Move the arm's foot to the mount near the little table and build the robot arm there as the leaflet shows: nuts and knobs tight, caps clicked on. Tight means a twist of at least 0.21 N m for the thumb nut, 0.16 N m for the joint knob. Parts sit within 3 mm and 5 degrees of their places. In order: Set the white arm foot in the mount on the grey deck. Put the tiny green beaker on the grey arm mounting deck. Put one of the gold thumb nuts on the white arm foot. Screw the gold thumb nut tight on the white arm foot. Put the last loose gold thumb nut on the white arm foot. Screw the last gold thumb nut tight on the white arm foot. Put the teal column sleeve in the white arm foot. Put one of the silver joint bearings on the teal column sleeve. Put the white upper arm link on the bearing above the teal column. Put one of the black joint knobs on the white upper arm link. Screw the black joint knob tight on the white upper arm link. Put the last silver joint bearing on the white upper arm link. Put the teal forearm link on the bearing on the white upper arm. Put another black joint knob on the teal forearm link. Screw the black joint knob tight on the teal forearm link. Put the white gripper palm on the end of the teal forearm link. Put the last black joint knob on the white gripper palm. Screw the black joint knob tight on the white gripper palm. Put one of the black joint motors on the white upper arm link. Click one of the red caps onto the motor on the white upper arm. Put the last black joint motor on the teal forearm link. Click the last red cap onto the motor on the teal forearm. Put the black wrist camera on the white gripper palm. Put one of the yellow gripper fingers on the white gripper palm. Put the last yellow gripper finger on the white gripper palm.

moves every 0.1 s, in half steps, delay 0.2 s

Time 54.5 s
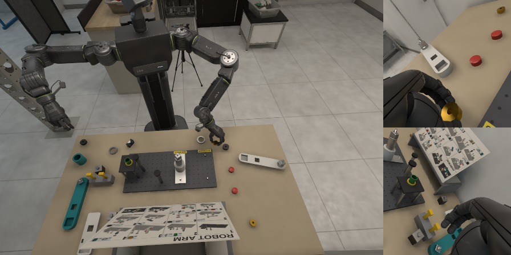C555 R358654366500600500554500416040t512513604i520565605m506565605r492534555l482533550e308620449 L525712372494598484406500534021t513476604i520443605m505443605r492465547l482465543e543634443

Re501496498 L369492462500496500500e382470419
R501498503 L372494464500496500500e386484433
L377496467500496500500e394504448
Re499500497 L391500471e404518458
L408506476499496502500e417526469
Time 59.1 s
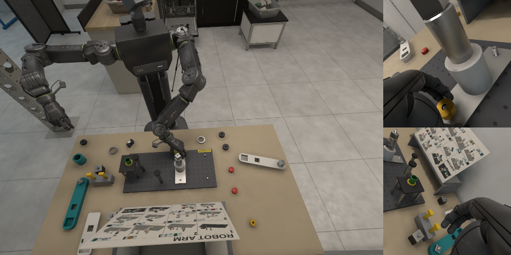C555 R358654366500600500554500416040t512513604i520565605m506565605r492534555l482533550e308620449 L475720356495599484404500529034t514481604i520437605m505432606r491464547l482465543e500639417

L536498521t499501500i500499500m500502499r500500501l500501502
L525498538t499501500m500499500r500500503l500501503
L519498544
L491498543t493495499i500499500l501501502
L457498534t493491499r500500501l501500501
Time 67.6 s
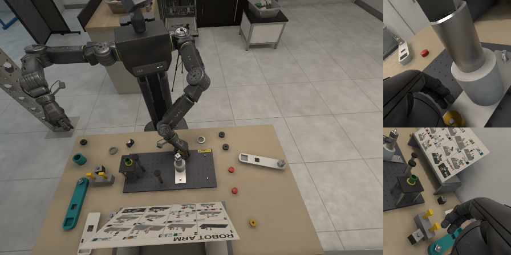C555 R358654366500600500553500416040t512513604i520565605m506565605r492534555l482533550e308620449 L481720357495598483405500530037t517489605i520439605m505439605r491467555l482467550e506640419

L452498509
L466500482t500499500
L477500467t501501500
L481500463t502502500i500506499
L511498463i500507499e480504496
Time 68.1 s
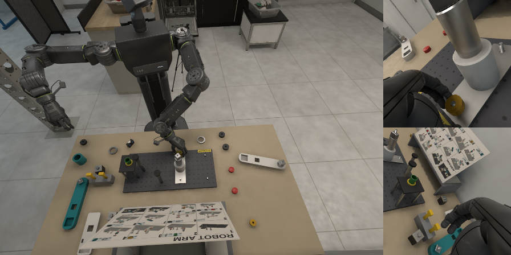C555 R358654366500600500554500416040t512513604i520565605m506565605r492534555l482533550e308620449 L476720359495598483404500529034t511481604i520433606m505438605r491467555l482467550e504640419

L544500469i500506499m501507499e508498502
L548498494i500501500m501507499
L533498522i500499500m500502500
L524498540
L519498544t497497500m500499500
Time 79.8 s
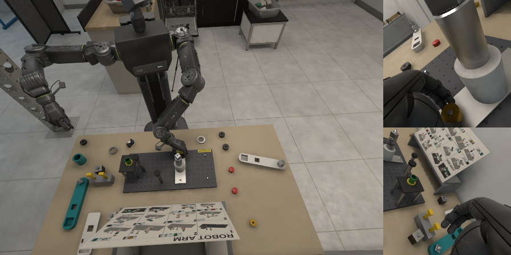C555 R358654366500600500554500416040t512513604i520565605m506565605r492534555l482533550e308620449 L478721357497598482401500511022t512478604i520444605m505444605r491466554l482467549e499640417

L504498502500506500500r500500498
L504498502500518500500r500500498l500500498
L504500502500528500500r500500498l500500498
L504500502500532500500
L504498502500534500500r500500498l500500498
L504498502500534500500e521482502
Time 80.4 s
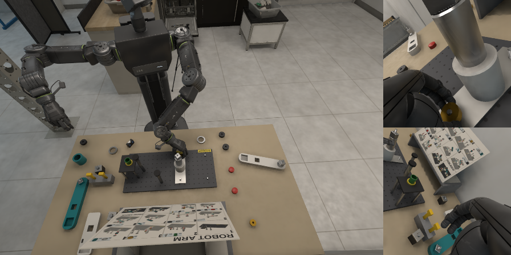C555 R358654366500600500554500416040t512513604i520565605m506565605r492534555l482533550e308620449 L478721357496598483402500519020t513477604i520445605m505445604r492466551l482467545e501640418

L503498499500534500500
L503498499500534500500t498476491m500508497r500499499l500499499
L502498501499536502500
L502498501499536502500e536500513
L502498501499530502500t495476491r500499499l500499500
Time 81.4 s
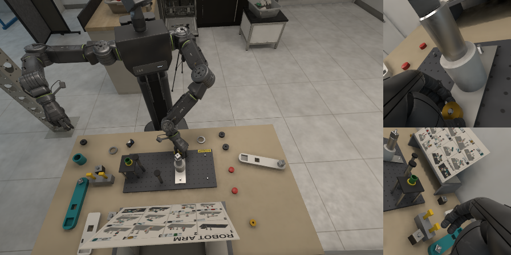C555 R358654366500600500554500416040t512513604i520565605m506565605r492534555l482533550e308620449 L479721358490599486419500559019t518477604i520444605m504447604r492465547l482465543e511637420

Lt491476491m501506498
hold
Lt490477491
Lt494483495i499509498m500505499
Lt498495499i500503500m500502500
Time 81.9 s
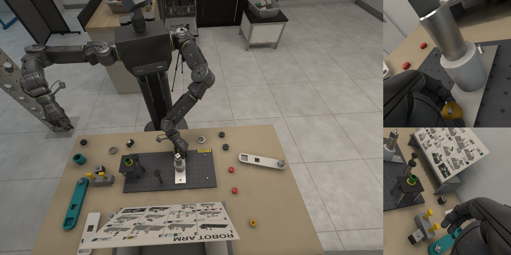C555 R358654366500600500554500416040t512513604i520565605m506565605r492534555l482533550e308620449 L479721358490599486418500557019t517477604i520444605m505446604r492464547l482465543e511637420

L500496500t501500500i500499500m500499500
Lt500501500
L502490501t500502500i500498500m500498500
L505476503t499502500i500498500m500498500
L516460504t499506500i500494500m500494500r500500501l500500501
L544456507500502500500t497509499i500493499m501491500r500501503l500502502
L575460508500504500500t496506500i500495500r500503504l501502505
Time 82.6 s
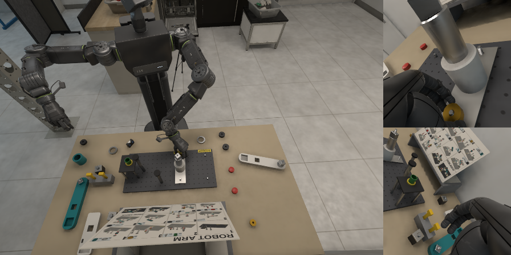C555 R358654366500600500554500416040t512513604i520565605m506565605r492534555l482533550e308620449 L479720357490599486418500558025t518481605i520441606m504444605r492464547l482465543e512636420

L606470509500506500500i500497500r500502505l500501503e574464535
L628478511500506500500t498500500r500501503l500500502e586470548
L637488514499508502500m500499501l500500501e590488557
L642494514500508500500t499499500r500500502l500500501e590502566
L644498515500508500500l500500501e583504569
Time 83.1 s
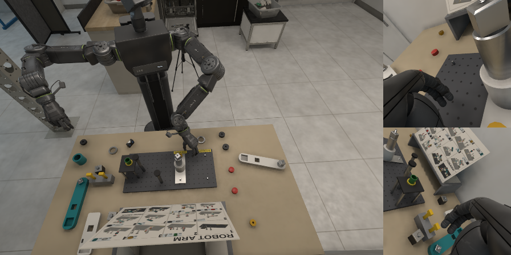C555 R358654366500600500554500416040t512513604i520565605m506565605r492534555l482533550e308620449 L495712359489598486420500560040t513488604i520435605m505435605r492466552l482467547e524629426

L646500514500508500500l500500501
L646502514r500500502l501501502e565512569
L645504513498506499500
L644506515498506499500
L644508515498508499500
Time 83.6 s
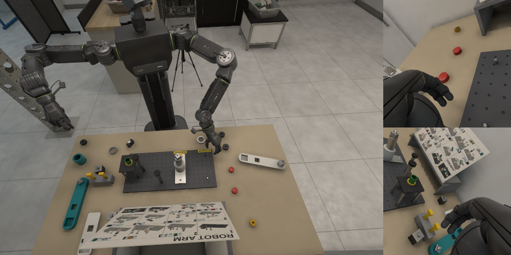C555 R358654366500600500554500416040t512513604i520565605m506565605r492534555l482533550e308620449 L525712362488598487424499565040t513487604i520434605m505434606r492466554l482467549e542629441

L640508513498508499500
L634508512498506499500
L618508513498506499500
L596508510
L564504507
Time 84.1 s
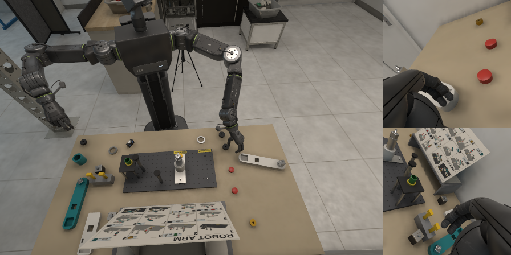C555 R358654366500600500554500416040t512513604i520565605m506565605r492534555l482533550e308620449 L557714365487598488428499569040t513487604i520434605m505434606r492466555l482468550e550633452

hold
hold
hold
hold
hold
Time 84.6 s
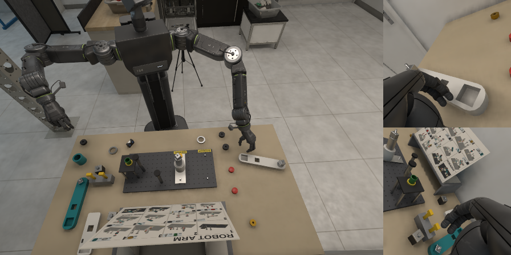C555 R358654366500600500554500416040t512513604i520565605m506565605r492534555l482533550e308620449 L567715366488598487429500570040t513487604i520434605m505434606r492466555l482468550e550634453

hold
L496500503
hold
hold
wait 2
B501503498
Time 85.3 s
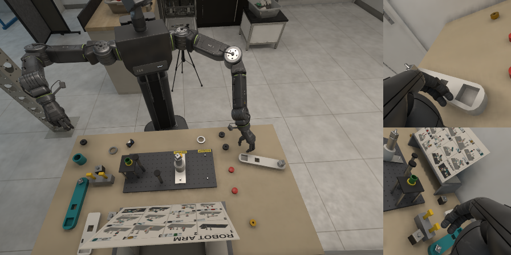C555 R358654366500600500554500416040t512513604i520565605m506565605r492534555l482533550e308620449 L567715366488598487428500570040t513487604i520434605m505434606r492466555l482468550e550634453

B505510491
B511519481
B517528472
B522536465
B527542458
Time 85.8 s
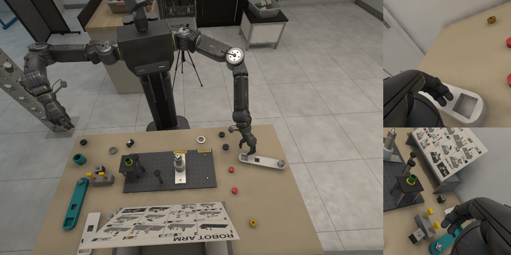C555 R359654368500600500550500413040t512513604i520565605m506565605r492534555l482533550e311620451 L567714359488598488431500573040t513487604i520434605m505434606r492466555l482468550e554634448

B531548451
B533552447
B535555445
B536556444
B535556444
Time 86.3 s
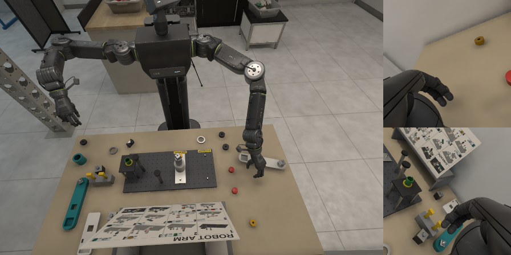C555 R367654372500600500534500406040t512513604i520565605m506565605r492534555l482533550e333620463 L571715327485598490445500584040t513487604i520434605m505434606r492466555l482468550e571634420

B534554446
B532550449
B528544455
B523538462
B519531469
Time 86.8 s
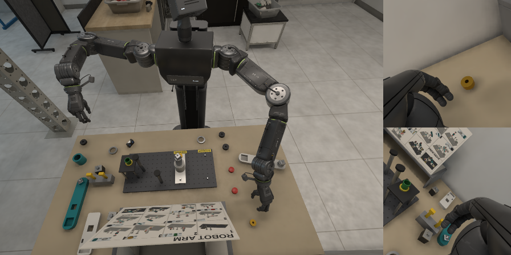C555 R377654376500600500514500401040t512513604i520565605m506565605r492534555l482533550e362620472 L568715291483598494463500593040t513487604i520434605m505434606r492466555l482468550e587634381

B514523477
B508514486
hold
hold
L497518505 B500500500
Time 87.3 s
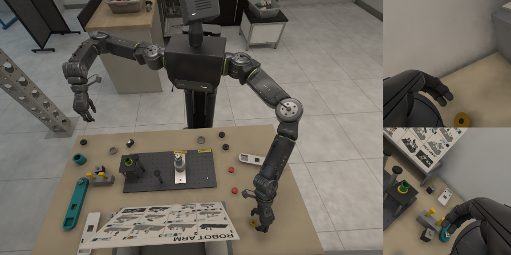C555 R382654377500600500505500400040t512513604i520565605m506565605r492534555l482533550e378619475 L563716275483598495472500596040t513487604i520434605m505434606r492466555l482468550e591634360

L500542500
L504558497
L505554498
L501534503
hold
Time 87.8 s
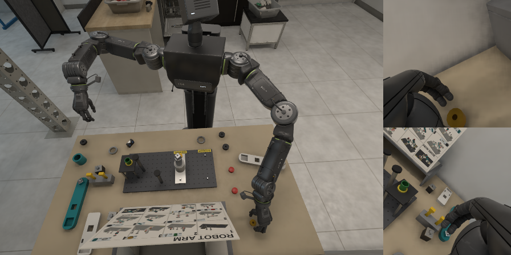C555 R381654378500600500505500400040t512513604i520565605m506565605r492534555l482533550e378620475 L563722275483598495472500596040t513487604i520434605m505434606r492466555l482468550e589638359

hold
L501500503
hold
L502500501
Lt500494500i500506500m500506500
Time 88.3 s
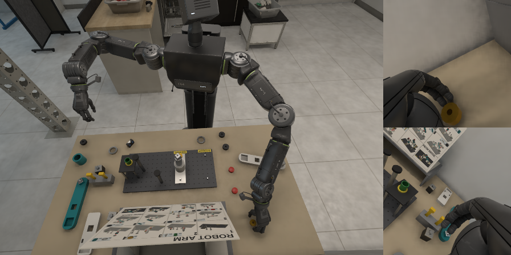C555 R381654378500600500505500400040t512513604i520565605m506565605r492534555l482533550e378620475 L563725275483598495472500596040t513487604i520434605m505434606r492466555l482468550e587640359

Lt500489500i500511500m500512500
Lt500496500i499502500m500502500
Lt501490498i499504499m500504498r500500498l500499499
Lt501485496i499507498m500507497l500500498
Lt501484495i499509498m500509497r500500497l501500498
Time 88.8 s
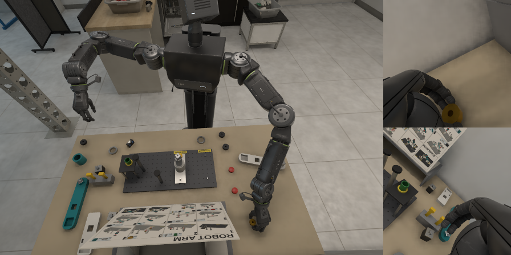C555 R381654378500600500505500400040t512513604i520565605m506565605r492534555l482533550e378620475 L563725275483598495472500596027t513480605i520441605m505441606r492466555l482468550e587641359

Lt501486496i499508498l501500498
Lm500508498r500500498l501500498
Lr500500498l500500498
Lt501485496r500500498l500500498
Li499508498r500500498l500500498
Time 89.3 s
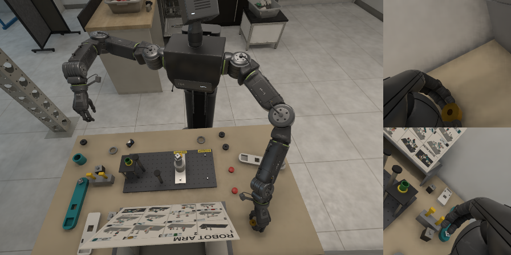C555 R381654378500600500505500400040t512513604i520565605m506565605r492534555l482533550e378620475 L563725275483598495472500596021t513476604i520443605m505443605r492466552l483467547e587641359

Lr500500498
Lt501485495r500500498l500499498
hold
L501496503
L501478503r499499499l500499499
L499456502
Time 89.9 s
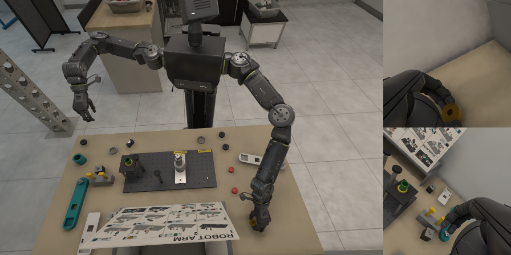C555 R381654378500600500505500400040t512513604i520565605m506565605r492534555l482533550e378620475 L563725275483598495472500596021t513476604i520443605m505443605r492467549l482466544e587641359

L498428504500502500500e522452505
L494410508500504500500
L484390514500508500500r500499499
L474380520501512498500
L461376527500518500500
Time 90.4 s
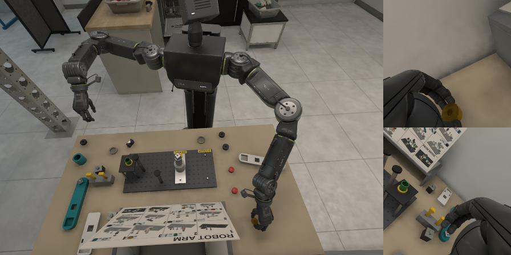C555 R381654378500600500505500400040t512513604i520565605m506565605r492534555l482533550e378619475 L562713276483598495473500596021t513476604i520443605m505443605r491466548l482465543e591634360

L447378535500524500500e526438519
L432388543502532501500
L419398550502538501500
L408414558502542501500
L402426561500544500500
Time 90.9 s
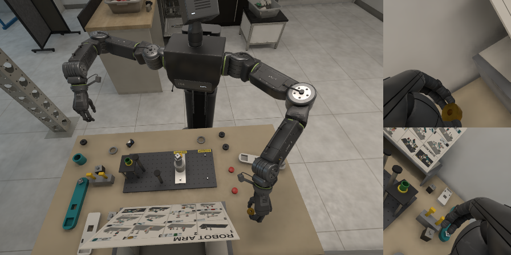C555 R381654378500600500505500400040t512513604i520565605m506565605r492534555l482533550e378619475 L552689282483599497488501599021t513476604i520443605m505443605r492465547l482465543e598621364

L397444565500548500500e490472497
L395458566502548501500e482478491
L394472568502550501500e477480488
L393484565502550501500
L392496567502550501500
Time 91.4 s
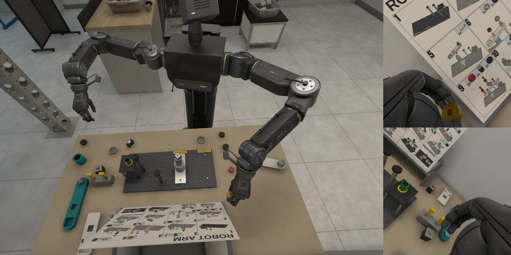C555 R381654378500600500505500400040t512513604i520565605m506565605r492534555l482533550e378619475 L531676294483599503521501598021t513476604i520443605m505443605r492465547l482465543e598614365

L392508567502548501500
L394520568500548500500m500509497r500499500e452506470
L395532566499548502500e444508468
L396546567501548503500
L398558564501546503500
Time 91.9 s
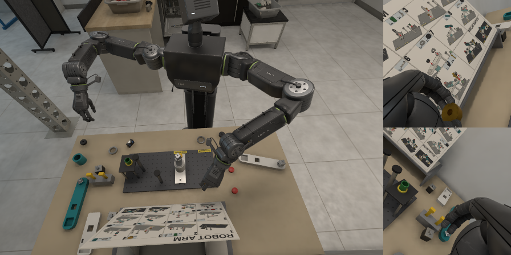C555 R381654378500600500505500400040t512513604i520565605m506565605r492534555l482533550e378620475 L508676308486599509553500585021t513476604i520443605m505443605r492465547l482465543e591613360

L405574560502544501500
L412588555499540502500
L427600547499534502500e430554474
L444606538499526502500
L464602526499518502500
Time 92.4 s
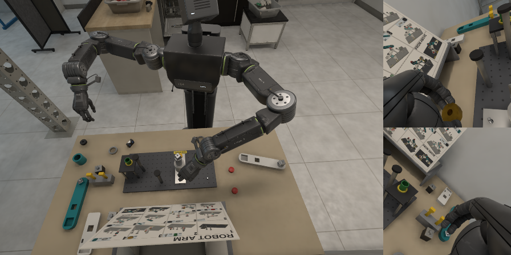C555 R381654378500600500505500400040t512513604i520565605m506565605r492534555l482533550e378620475 L487691320489599513577500563021t513476604i520443605m506443605r492464547l482465543e577620353

L479594518
L490578510499506502500
L496560507
L501538503
L502518501500500500500
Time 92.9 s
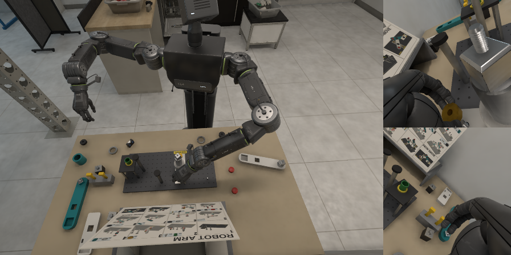C555 R381654378500600500505500400040t512513604i520565605m506565605r492534555l482533550e378620475 L480711324490598514584500554021t513476604i520443605m506443605r492464547l482465543e567632350

hold
hold
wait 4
L504496500
Lt502485495m499509496
hold
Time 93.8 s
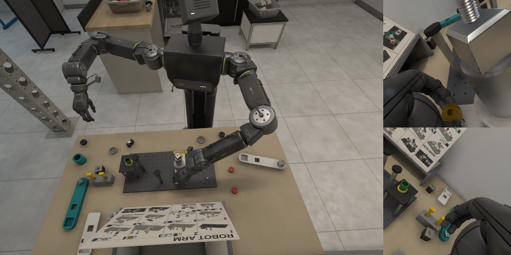C555 R381654378500600500505500400040t512513604i520565605m506565605r492534555l482533550e378620475 L480714324491598515584500554021t513476604i520443605m506443605r492464547l482465543e566635350

hold
L501500503
L502502505496500500500
L501506507493500501500e502502501
L502508505493500501500e502502501
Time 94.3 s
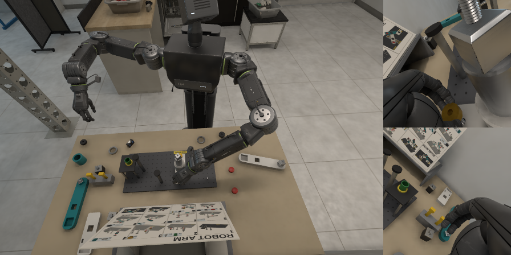C555 R381654378500600500505500400040t512513604i520565605m506565605r492534555l482533550e378620475 L480714324491598515584500554020t514476604i520443605m504444604r492464547l482465543e566635350

L502510505e496504500
L503510504497500501500
L503512504
L502512501
L501514503
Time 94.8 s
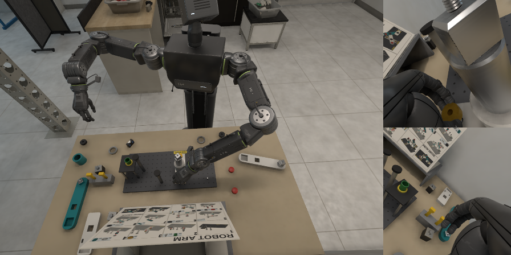C555 R381654378500600500505500400040t512513604i520565605m506565605r492534555l482533550e378620475 L480716324490599511584502554020t514476604i520443605m504444604r492464547l482465543e566636351

L503512504
L504512502t500485496m501507498
hold
hold
L503500504
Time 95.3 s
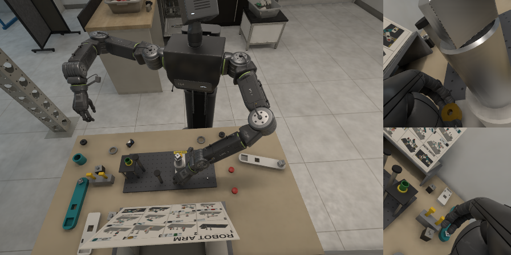C555 R381654378500600500505500400040t512513604i520565605m506565605r492534555l482533550e378620475 L480719324490599511584503554020t514476604i520443605m505443604r492464547l482465543e566638351

hold
hold
L503504504504500500500t500489497i499506499m500507498
L502508501509500500500t500496499i500502500m500502499
L507506490t500501500i500499500m500499500
L514506482t500502500i500499500m500499500
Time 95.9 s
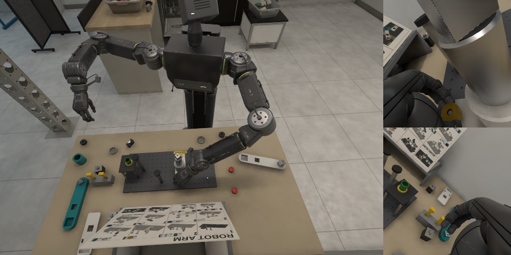C555 R381654378500600500505500400040t512513604i520565605m506565605r492534555l482533550e378620475 L480720324490599512584502554021t513476604i520443605m505442605r492464547l482465543e565638351

L528504490t500502500i500498500m500498500
L535500503t500502500i499499500m500497500e520490501
L520498518t500503500i499499499
L499498527t500502500
L487500538i499508499
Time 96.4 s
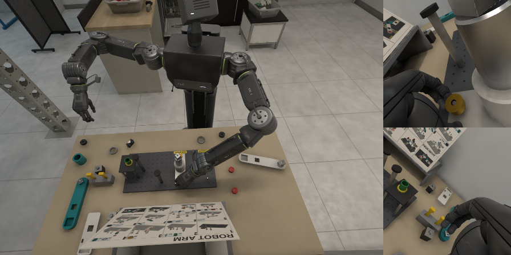C555 R381654378500600500505500400040t512513604i520565605m506565605r492534555l482533550e378619475 L484721323490598514584501554032t513479604i520431606m505439605r492464547l482465543e566636351

L482500542i500511499
L463500523i500512499
L449500493i499510498m501509499
L465496472i500503500m501509499
L494496465t500502500i500498501m500503500r500500501l500500501
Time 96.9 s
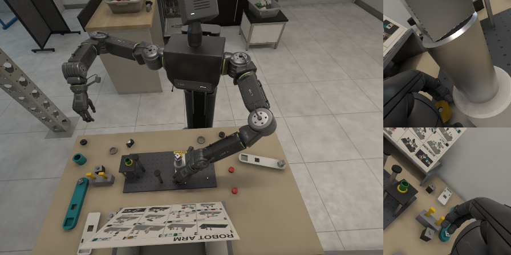C555 R381654378500600500505500400040t512513604i520565605m506565605r492534555l482533550e378619475 L479721327490598514584500555030t513481604i520441604m505435605r492464547l482465543e566638351

L514498460i500496501m500499500r500500503l500501503
L523498460t496499500
L542498484t493495499l500500502
L556498514t492491499r500500501l500500501e555498507
L538498536t496493499l500500501
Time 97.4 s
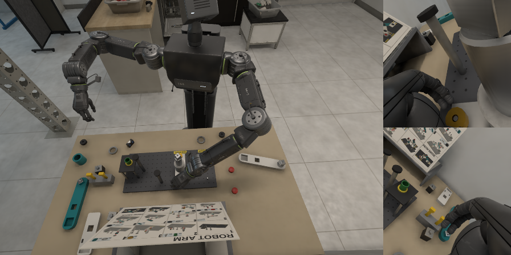C555 R381654378500600500505500400040t512513604i520565605m506565605r492534555l482533550e378619475 L479721320490598515584500555038t516490605i519439605m505439605r492464550l482466545e560637350

L508498540t500499500r500500502l501501502
L489498546i501504500l501501502
L482500547i501508500
L463500523i501510500r500501501l500500501
L450500492t501501500i500508499m501508499
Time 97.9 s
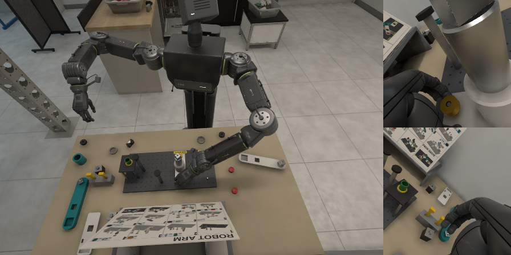C555 R381655378500600500505500400040t512513604i520565605m506565605r492534555l482533550e378620475 L482720326490599514584501555036t512482604i520433606m505433606r492464552l482467548e567638351

L466498471i500501500m500508499
L495498463i500498500m500502500r500501501l500500501
L513500462
L522498462t497498500i500498500m500499500r500500501e498496499
L542498484t493494500m500499500r500500501e522486501
